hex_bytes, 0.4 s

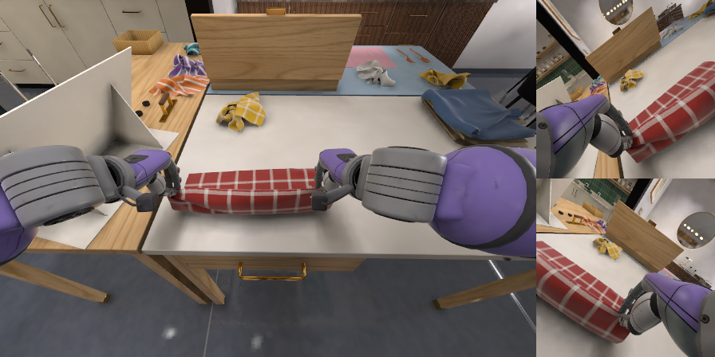R 117 352 269, -1 99 14, -8 -14 99, 0, tips 16 44 122, 22 57 125, 4 54 124, -12 52 122. L -202 350 265, 1 99 14, -5 14 -99, 0, tips 15 -43 122, 21 -56 125, 4 -55 123, -12 -52 122. Base. Head 0 50. Camera 1251, 0 77 64, 100 0 0

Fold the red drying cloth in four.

8099A08AA6978057ECFFF8008008008008008008008008008008008007CF6CC89B9797F379AFFA800800800800800800800800800800800800800800800800800
